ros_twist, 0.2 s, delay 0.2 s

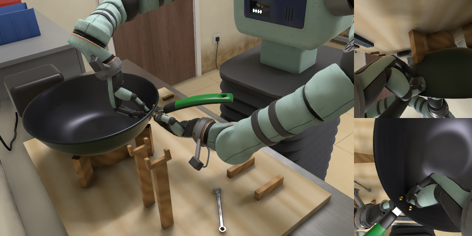R 498 -48 1006, -51 72 -47, 30 -36 -88, 0, tips 11 38 103, 18 44 105, 4 44 105. L 485 -34 995, 49 -72 48, 35 67 65, 0, tips 16 -29 90, 16 -47 92, 5 -36 57. Base. Camera 831 484 1397, -52 -65 -56, -75 66 -7

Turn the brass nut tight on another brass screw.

right_twist: {linear: {x: 0.000, y: 0.000, z: 0.000}, angular: {x: 0.00, y: 0.00, z: 0.00}}
right_gripper: {position: 0.000}
right_thumb: {thumb_x: 0.000, thumb_y: 0.000, thumb_z: 0.000}
right_index: {index_x: 0.000, index_y: 0.000, index_z: 0.000}
right_middle: {middle_x: 0.000, middle_y: 0.000, middle_z: 0.000}
left_twist: {linear: {x: 0.004, y: -0.002, z: 0.002}, angular: {x: -0.66, y: 1.33, z: -0.63}}
left_gripper: {position: 0.007}
left_thumb: {thumb_x: 0.000, thumb_y: 0.000, thumb_z: 0.000}
left_index: {index_x: 0.001, index_y: -0.012, index_z: 0.000}
left_middle: {middle_x: 0.000, middle_y: 0.000, middle_z: 0.006}
cmd_vel: {linear: {x: 0.000, y: 0.000}, angular: {z: 0.00}}
